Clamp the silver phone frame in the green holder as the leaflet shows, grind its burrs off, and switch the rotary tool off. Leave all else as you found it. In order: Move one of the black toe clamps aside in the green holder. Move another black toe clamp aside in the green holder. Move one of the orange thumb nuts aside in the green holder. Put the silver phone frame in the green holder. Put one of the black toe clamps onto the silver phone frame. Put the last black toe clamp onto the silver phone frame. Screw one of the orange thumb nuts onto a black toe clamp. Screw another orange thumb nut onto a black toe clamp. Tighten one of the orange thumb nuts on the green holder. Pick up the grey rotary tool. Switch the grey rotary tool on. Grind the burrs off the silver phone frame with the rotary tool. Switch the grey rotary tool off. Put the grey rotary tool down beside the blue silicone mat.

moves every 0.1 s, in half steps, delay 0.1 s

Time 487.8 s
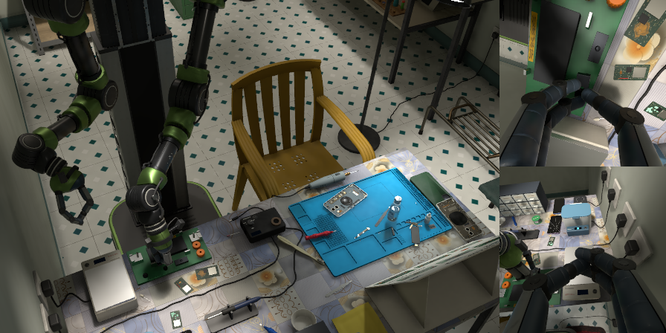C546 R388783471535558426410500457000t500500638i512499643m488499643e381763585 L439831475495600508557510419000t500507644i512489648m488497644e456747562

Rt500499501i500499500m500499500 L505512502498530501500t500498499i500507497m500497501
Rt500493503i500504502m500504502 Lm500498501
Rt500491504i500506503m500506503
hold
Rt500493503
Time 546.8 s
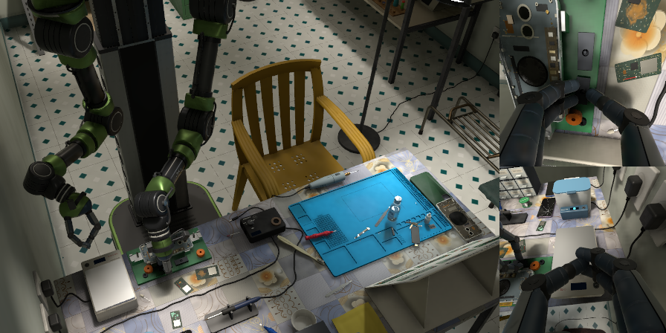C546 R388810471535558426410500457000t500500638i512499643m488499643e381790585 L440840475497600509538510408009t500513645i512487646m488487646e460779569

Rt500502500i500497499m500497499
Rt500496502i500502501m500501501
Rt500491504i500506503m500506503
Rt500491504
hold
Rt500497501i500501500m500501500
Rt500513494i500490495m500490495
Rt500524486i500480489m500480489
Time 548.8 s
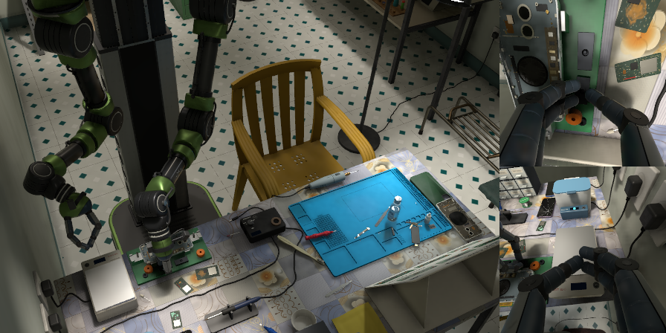C546 R388810471535558426410500457000t500496641i512502645m488502645e381790585 L440840475497600509538510408007t500512645i512488646m488488646e460779569

Rt500518489i500484490m500484490
Rt500510494i500490494m500490494
Rt500504498i500495498m500495498 L501498502
Rt500499501i500499500m500499500
Rt500493503i500504502m500504502
Rt500491504i500506503m500506503 L500496504t500496499i500503499m500503499
L500490504
Rt500493503 L500484504t500495499i500504499m500504499
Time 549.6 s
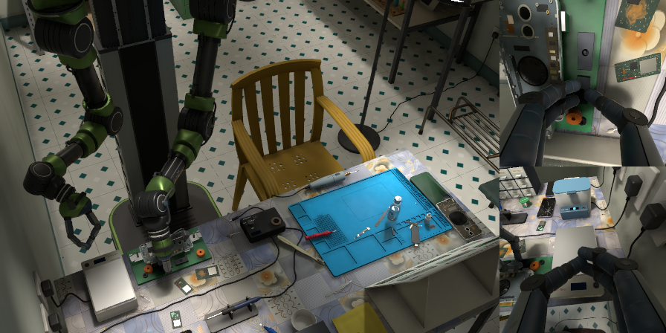C546 R388810471535558426410500457000t500495641i512504646m488504646e381790585 L440839475497600509538510408004t500510644i512489646m488489646e460779569

Rt500504498i500496498m500496498 L501478502t500496498
Rt500518491i500485492m500485492 L501472502t500495498i500503499m500503499
Rt500527483i500477486m500477486 L501466502t500494498i500504499m500504499
Rt500522486i500481488m500481488 L501472502i500504499m500504499
Rt500512492i500488493m500488493 L501482502t500502503i500500502m500500502
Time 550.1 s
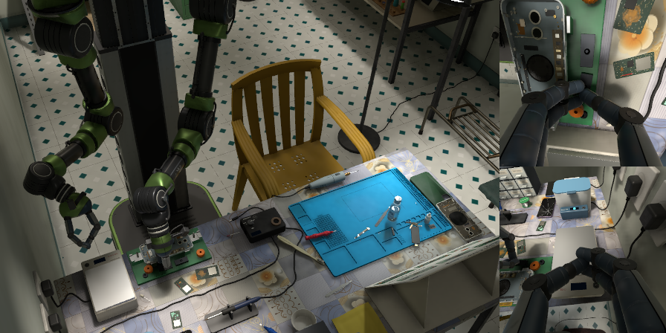C546 R388810471535558426410500457000t500500638i512500643m488499644e381790585 L440835475497600509538510408000t500504642i512494644m488494644e460779569

Rt500506497i500493497m500493497 Lt500502503i500501502m500500502
Rt500501500i500498500m500498500 L501496502m500502502
Rt500495502i500502501m500503501 Lt500499500i500501500m500501500
Rt500491504i500506503m500506503 L501502502t500494498i500505498m500505498
Rm500505502 L501512502t500490495i500508496m500508496
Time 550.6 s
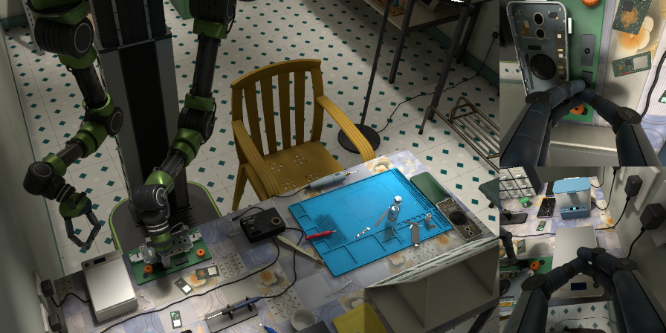C546 R388810471535558426410500457000t500498640i512502645m488502645e381790585 L440833475497600509538510408000t500505645i512494646m488494647e460779569

L503520501t500492496i500507497m500507497
Rt500499500i500499499m500499499 L503524501t500499500i500501500m500501500
Rt500514493i500488494m500488494 L503524501
Rt500525485i500479488m500479488 L500520500
Rt500524485i500480488m500480488 L501516502i500502499m500502499
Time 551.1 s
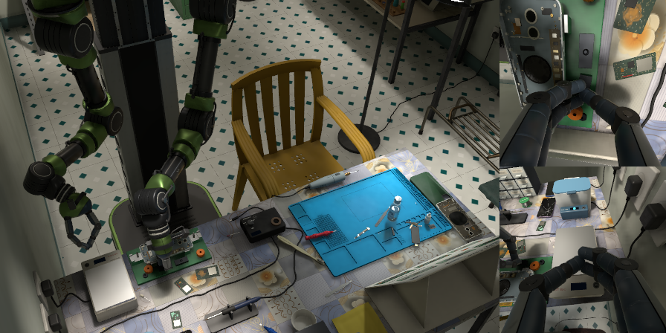C546 R388810471535558426410500457000t500498639i512500644m488500644e381790585 L440838475497600509538510408000t500504645i512495646m488495646e460779569

Rt500514491i500487492m500487492
Rt500507496i500492496m500493496
Rt500501500i500497499m500497499
Rt500496502i500502501m500502501
Rt500491504i500506503m500506503
Ri500505502
Lt500501500i500500499m500500499
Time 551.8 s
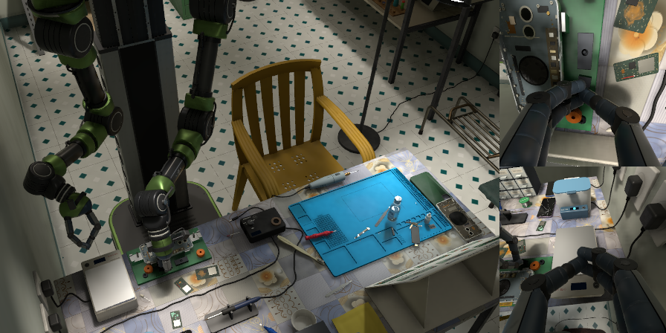C546 R388810471535558426410500457000t500497640i512502645m488502645e381790585 L440839475497600509538509408000t500504645i512495646m488495646e460779569

Rt500501500i500499499m500499499 Lt500507501i500495500m500495500
Rt500515493i500488494m500488494 Lt500511501i500492500m500491500
Rt500525485i500479488m500479488 Lt500512502i500492501
Rt500524484i500480488m500480488 Lt500511502
Rt500514491i500486492m500486492 Lt500509501
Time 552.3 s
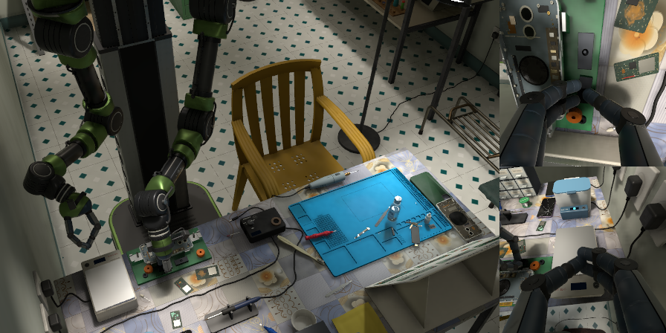C546 R388810471535558426410500457000t500498640i512501644m488501644e381790585 L440839475497600509538510408005t500510644i512488646m488488646e460779569

Rt500507496i500492496m500492496 L501500502t500503500
Rt500501499i500497499m500497499 Lt500499500
Rt500496502i500502501m500502501
Rt500492504i500506503m500506503
L501496502
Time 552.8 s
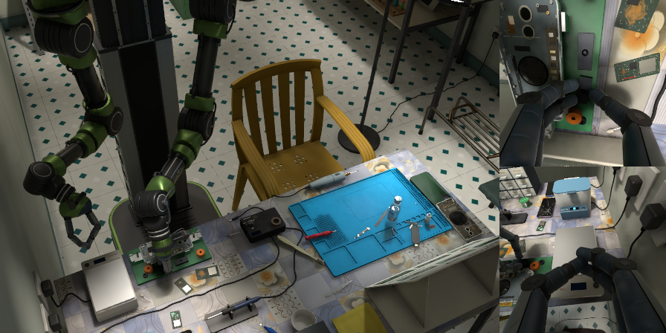C546 R388810471535558426410500457000t500497640i512501645m488501645e381790585 L440839475497600509538510408013t500516646i512486647m488486646e460779569

L501492502
Rt500499500i500499499m500499499
Rt500514493i500488494m500488494
Rt500525485i500479488m500479488 L501496502
Rt500524484i500480488m500480488
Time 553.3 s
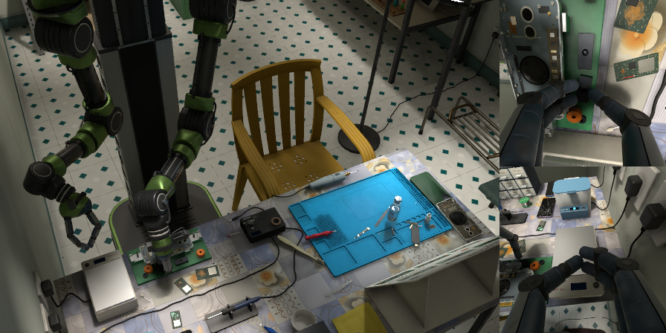C546 R388810471535558426410500457000t500496641i512502645m488502645e381790585 L440838475497600509538510408013t500516646i512486647m488486646e460779569

Rt500515491i500487492m500487492
Rt500507496i500493496m500492496
Rt500501499i500498499m500497499 L499490503
Rt500496502i500502501m500502501 L496470501
Rt500492504i500506503m500506503 L491456499498498501500
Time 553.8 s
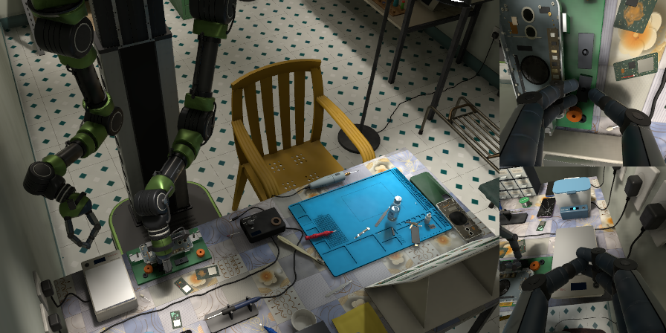C546 R388810471535558426410500457000t500498640i512501644m488501644e381790585 L440837475497600509538510408013t500516646i512486647m488486646e460779569

L483458496
Rt500493503 L479470495
Rt500499500i500499499m500499499
Rt500514493i500488494m500488494
Rt500525485i500479488m500479488
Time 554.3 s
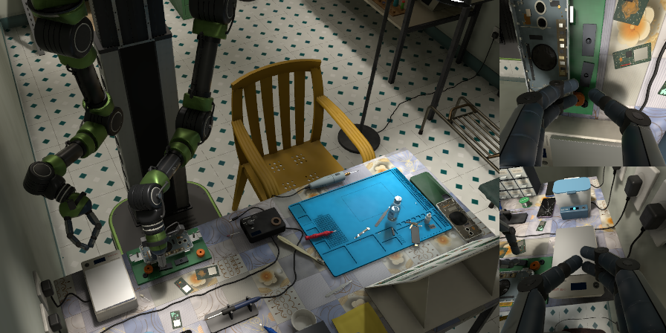C546 R388810471535558426410500457000t500492642i512505646m488504646e381790585 L437831474496600508539509408013t500516646i512486647m488486646e459778568

Rt500524484i500480488m500480488 L501498502
Rt500515491i500487492m500487492
Rt500507496i500492496m500493496
Rt500501500i500498499m500498499 L508508503500506500500
Rt500496503i500502502m500502502 L516522507500514500500
Rt500491504i500506503m500506503 L521534509500516500500
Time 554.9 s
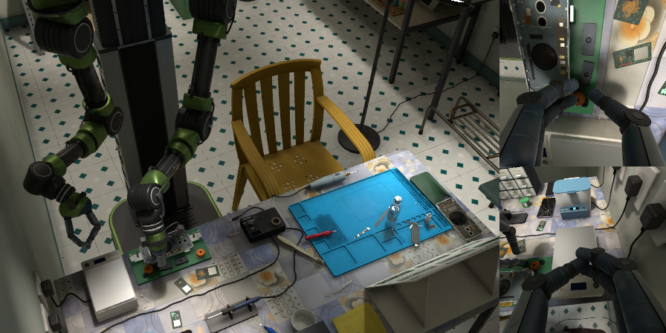C546 R388810471535558426410500457000t500499639i512500644m488500644e381790585 L437831474496600508538509408013t500516646i512486647m488486646e458778568

L518538508500514500500
L511534506
Rt500499500i500499499m500499499 L505528502
Rt500514493i500488494m500488494 L503518503500502500500
Rt500525485i500479488m500479488
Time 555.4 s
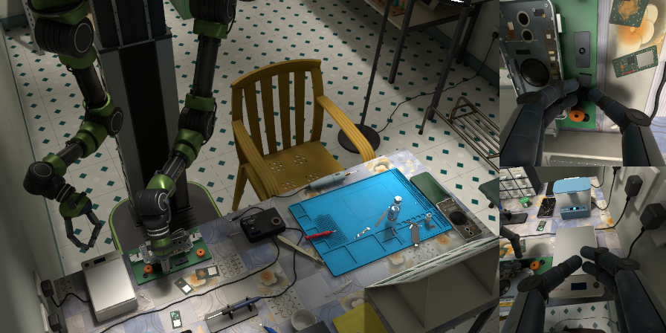C546 R388810471535558426410500457000t500491643i512505646m488505646e381790585 L440838475497600509531510405013t500516646i512486647m488486646e460779570

Rt500524485i500480488m500480488 L501502502
Rt500515491i500487492m500487492
Rt500507496i500493496m500493496
Rt500502499i500498499m500498499
Rt500496502i500502501m500502501 Lt500499500i500505500m500504501
Rt500492504i500505503m500505503
Rt500492504 L501500502i500501500m500502500
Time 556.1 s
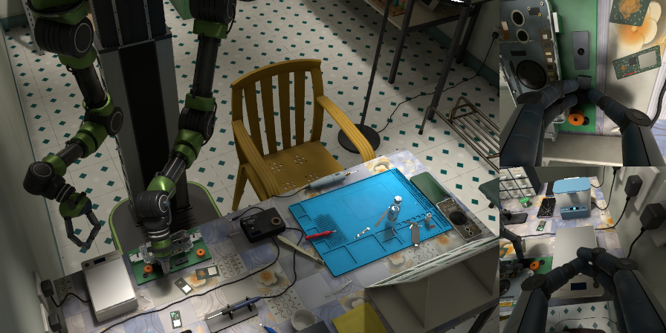C546 R388810471535558426410500457000t500498640i512501644m488501644e381790585 L440840475497600509530510405012t500516646i512487647m488486647e460779569

Ri500504502m500504502 Lt500495498i500502498m500502498
Rt500500501i500499499m500499499 Lt500493497i500503498m500503498
Rt500515493i500488494m500488494 Lt500493497i500505498m500504498
Rt500525484i500479488m500479488 Lt500494498
Rt500524484i500480488m500480488
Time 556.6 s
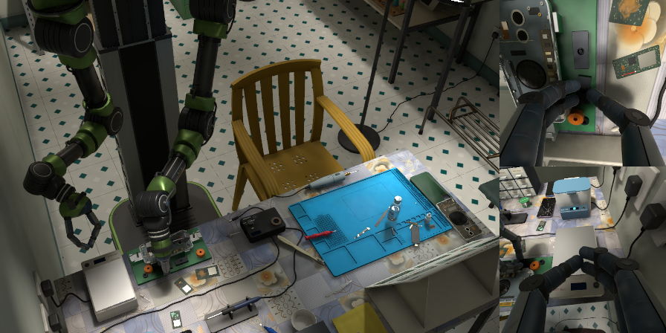C546 R388810471535558426410500457000t500496641i512502645m488502645e381790585 L440839475497600509530510405005t500511644i512490646m488489646e460779569

Rt500515490i500487492m500487492 Lt500497499i500504499m500503499
Rt500507496i500493496m500493496
Rt500502499i500498499m500498499 Lt500496499i500505498m500504498
Rt500496502i500502501m500502501
Rt500492504i500506503m500506503 Lt500495498i500506498m500506498
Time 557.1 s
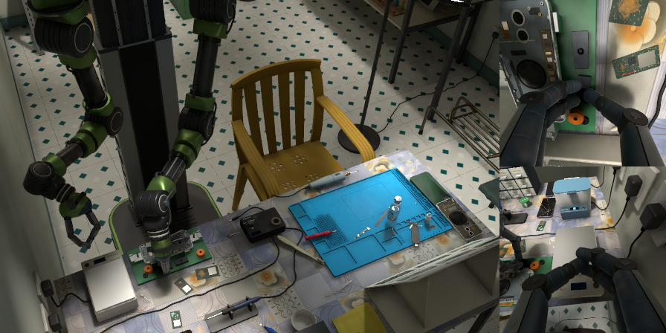C546 R388810471535558426410500457000t500499639i512500644m488500644e381790585 L440839475497600509530509405003t500510643i512490646m488490646e460779569

Rt500492503
L501498502
Rt500500501i500499500m500499500
Rt500515493i500488494m500488494 L501498504
Rt500525485i500479488m500479488 L501496504
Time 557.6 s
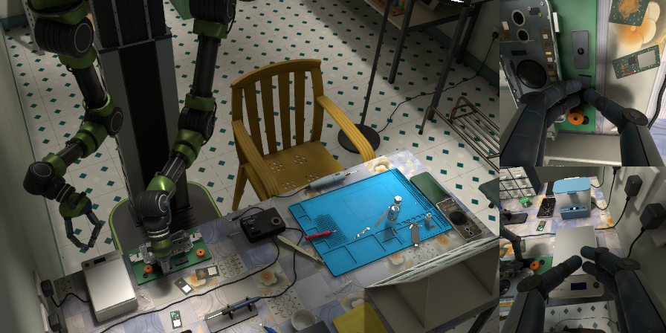C546 R388810471535558426410500457000t500492643i512505646m488505646e381790585 L440839475497600509530510405003t500510643i512490646m488490646e460779569

Rt500524484i500480487m500480487 L501490504
Rt500514491i500486492m500486492 L501482502
Rt500507496i500493496m500493496 L501476502
Rt500501499i500498499m500498499 L501470502
Rt500496502i500502501m500502501 L501466502
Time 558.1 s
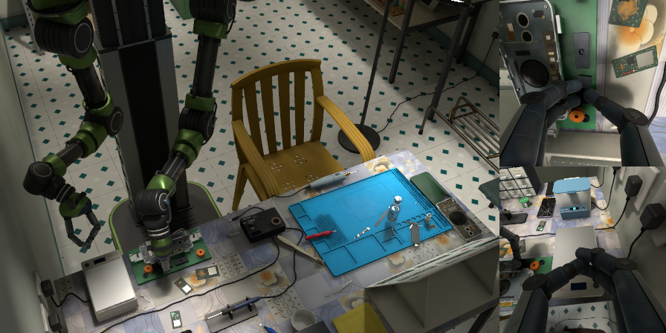C546 R388810471535558426410500457000t500499639i512500643m488500643e381790585 L440837475497600509530510405003t500510643i512490646m488490646e460779570

Rt500491504i500506503m500506503 L501472502
hold
hold
Rt500500501i500499500m500499500
Rt500515493i500488494m500488494
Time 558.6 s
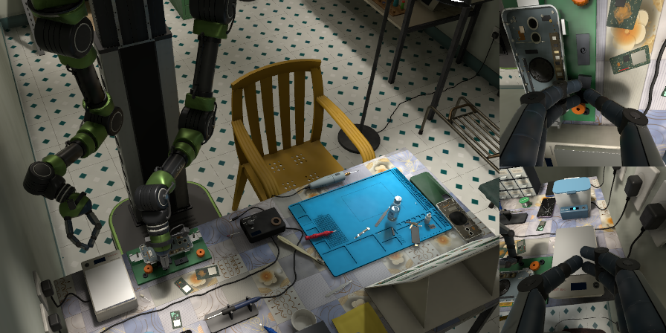C546 R388810471535558426410500457000t500491643i512506646m488506646e381790585 L440833475497600509530510405003t500510643i512490646m488490646e460779570

Rt500526485i500479488m500479488
Rt500524484i500480488m500480488 L493490505
Rt500515491i500486493m500486493 L477472511500496500500
Rt500507496i500492496m500492496 L453460518500492500500
Rt500501499i500497499m500497499 L429464528500488500500
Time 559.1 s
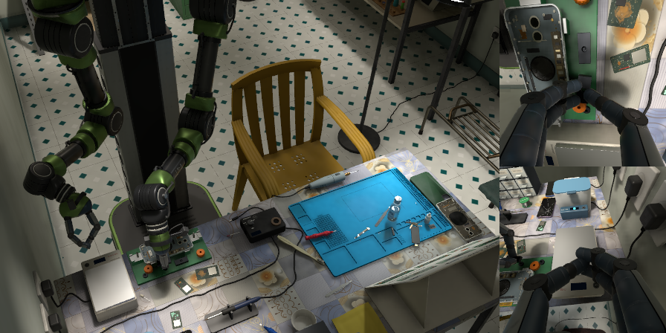C546 R388810471535558426410500457000t500500639i512500643m488500644e381790585 L439832475497600509531510405003t500510643i512490646m488490646e460779570

Rt500496502i500502501m500502501 L416478531500484500500
Rt500492504i500506503m500506503 L414490532500484500500
Ri500505502m500505502 L425500527500486500500
L442510523501490502500
Rt500499500i500499499m500499499 L460514518501494502500
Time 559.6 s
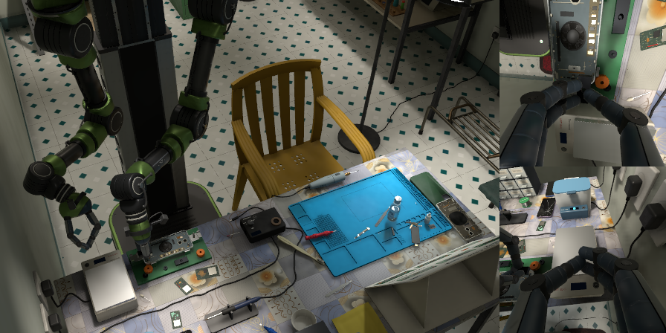C546 R388810471535558426410500457000t500493642i512505646m488505646e381790585 L423827480496600509540509409003t500510643i512490646m488490646e454778570

Rt500514492i500488494m500488494 L478510511
Rt500525484i500479488m500479488 L490504506
Rt500524484i500480488m500480488 L497500503
Rt500514492i500487493m500487493
Rt500507496i500493496m500493496
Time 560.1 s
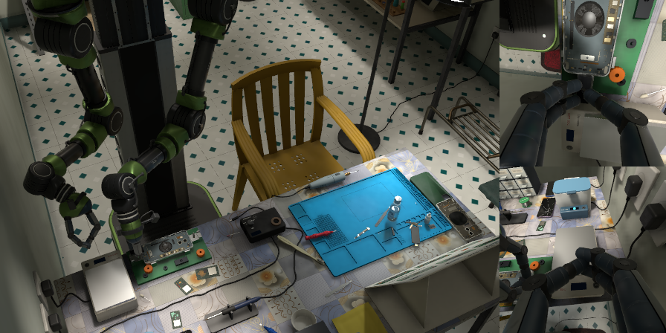C546 R388810471535558426410500457000t500500639i512500643m488500643e381790585 L418830482495599509542510410003t500510643i512490646m488490646e452778571

Rt500501500i500497499m500497499
Rt500496502i500502501m500502501 L501500502
Rt500492504i500506503m500506503 L501502502499498498500
Rt500492503 L501504502
L501508502
Rt500500501i500499500m500499500 L501512502
Rt500514493i500488494m500488494 L501514502
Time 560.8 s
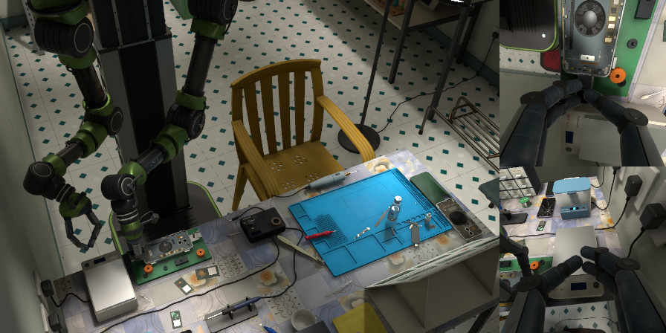C546 R388810471535558426410500457000t500491643i512506647m488506647e381790585 L418831482496600509543510410003t500510643i512490646m488490646e451777571

Rt500525485i500479488m500479488 L501514502
Rt500524484i500480487m500480487 L501512502
Rt500514491i500487492m500487492 L501512502
Rt500507496i500493496m500493496 L501514502
Rt500501500i500498500m500498500 L503514501
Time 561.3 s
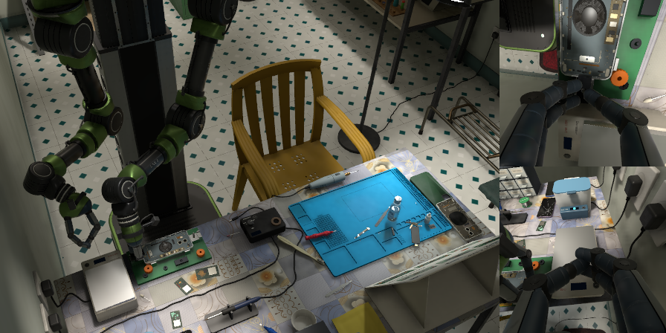C546 R388810471535558426410500457000t500500638i512499643m488499643e381790585 L418834482496600509543510410003t500510643i512490646m488490646e451777571

Rt500495503i500502502m500502502 L503512501
Rt500491504i500506503m500506503
L501504504
hold
Rt500500501i500499500m500499500
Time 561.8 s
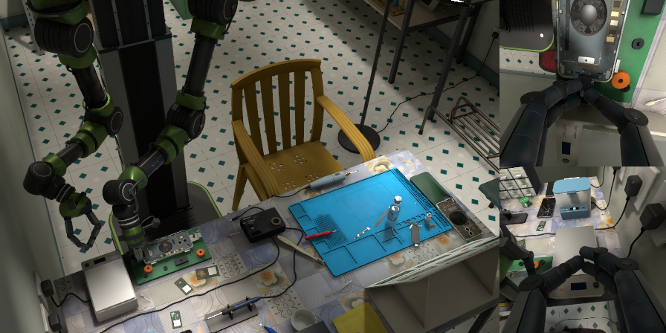C546 R388810471535558426410500457000t500492642i512505646m488505646e381790585 L418836482496600509543510410003t500510643i512490646m488490646e451777571

Rt500514493i500488494m500488494
Rt500525485i500479488m500479488
Rt500524484i500480487m500480487 Lt500494498m500505498
Rt500514491i500487492m500487492 Lt500498500i500502499m500501499
Rt500507496i500492496m500492496 Lt500504501i500496500m500496500
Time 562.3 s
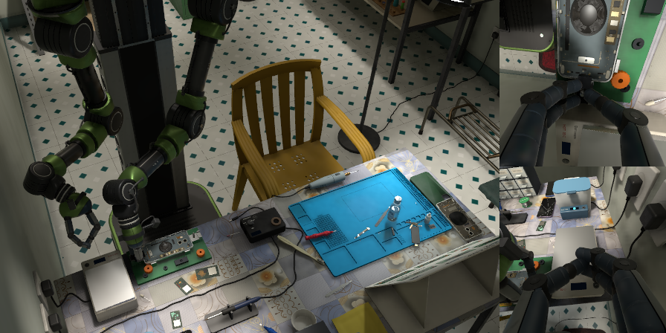C546 R388810471535558426410500457000t500500638i512499643m488499643e381790585 L418836482496600509543509410003t500510643i512490646m488490646e451778571

Rt500501500i500498500m500498500 Lt500507502i500494501m500494501
Rt500495503i500502502m500502502 Lt500508502i500494501
Rt500491504i500506503m500506503 Lt500508502
Lt500505501
L501498502t500502501
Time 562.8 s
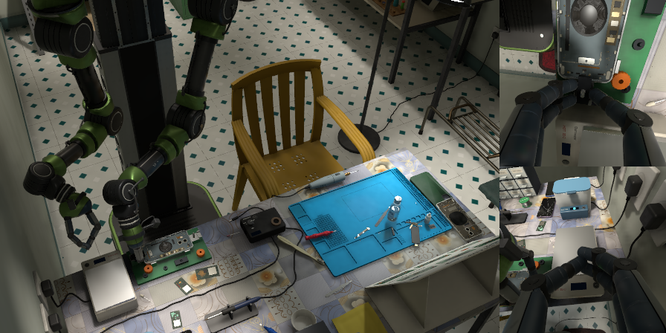C546 R388810471535558426410500457000t500496641i512503646m488503646e381790585 L418836482496600509543510410016t500518646i512485647m488485647e451778571

Rt500500501i500499499m500499499 L501492502t500499500
Rt500514493i500488494m500488494 L501482502
Rt500525485i500479488m500479488 L498470501
Rt500524484i500480488m500480488 L490458497t500499500
Rt500515490i500487492m500487492 L487456494
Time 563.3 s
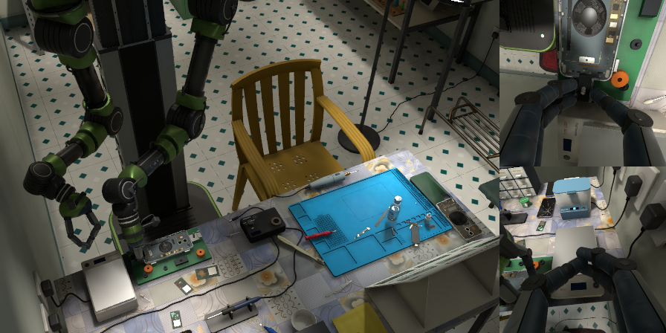C546 R388810471535558426410500457000t500499639i512500644m488500644e381790585 L418833482496600509543510410017t500518646i512484647m488484647e451778571

Rt500507496i500493496m500493496 L488468496
Rt500502499i500498499m500497499
Rt500496502i500502501m500502501 L499494503
Rt500492504i500505503m500506503
Ri500505502
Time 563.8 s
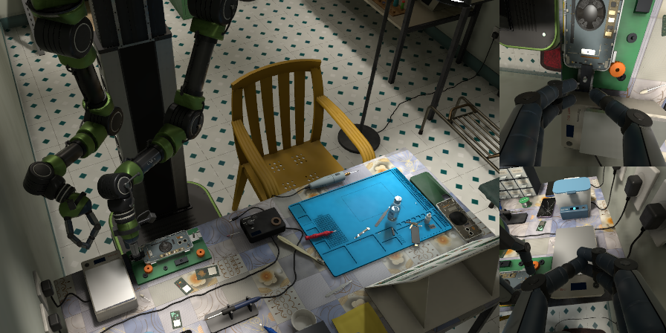C546 R388810471535558426410500457000t500497640i512502645m488502645e381790585 L416828481496600509543510410016t500517646i512484647m488484647e450776569

Ri500504502 L503498503t500498500i500501500m500501500
Rt500499500i500499499m500499499 L522496500
Rt500514493i500488494m500488494 L549494498
Rt500525485i500479488m500479488 L582494496
Rt500524484i500480488m500480488 L603494494
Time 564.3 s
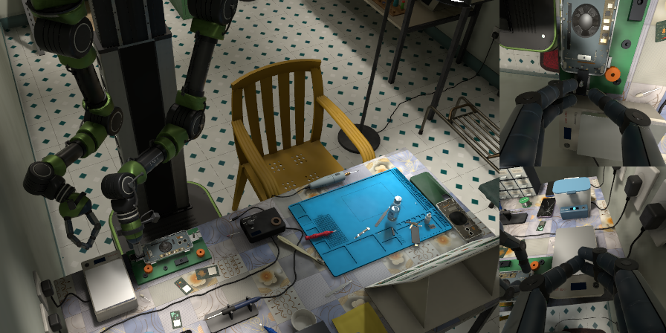C546 R388810471535558426410500457000t500496641i512502644m488502645e381790585 L420828481496600509543510410013t500516646i512485647m488485647e451777570

Rt500515491i500487493m500486493 L609496494498502501500
Rt500507496i500492496m500492496 L606498495
Rt500501499i500497499m500497499 L593502496
Rt500496502i500502501m500502501 L580506496
Rt500492504i500506503m500506503 L563514497
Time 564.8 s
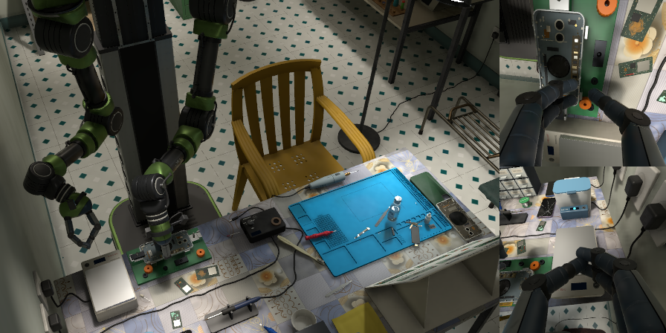C546 R388810471535558426410500457000t500497640i512501644m488501645e381790585 L442828479496600508542509410013t500515646i512485647m488485647e461781573

L547522499
L530520499
Rt500499500i500499499m500499499
Rt500514493i500488494m500488494 L505502502500500500500
Rt500525485i500479488m500479488
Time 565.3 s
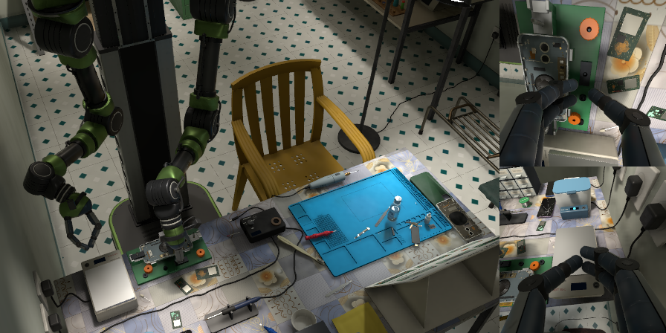C546 R388810471535558426410500457000t500492643i512504646m488504646e381790585 L449831479496600508542509410013t500515646i512485647m488485647e464782574

Rt500524484i500480488m500480488
Rt500515490i500487492m500487492
Rt500507496i500492496m500492496 L503504503
Rt500501499i500498499m500498499 L511518506
Rt500496502i500502501m500502501 L517530511
Rt500492504i500506503m500506503 L517536511
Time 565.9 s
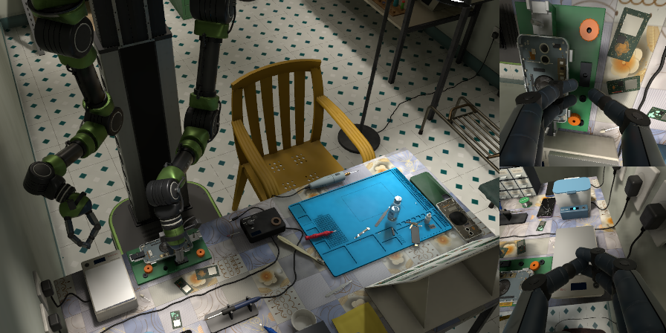C546 R388810471535558426410500457000t500498639i512501644m488501644e381790585 L449833479496600508542509410013t500515646i512485647m488485647e464782575

L513536510
L509532505500498500500
Rt500500501i500499499m500499499 L504524505
Rt500514493i500488494m500488494 L503514501
Rt500525484i500479488m500479488 L501506502500500500500
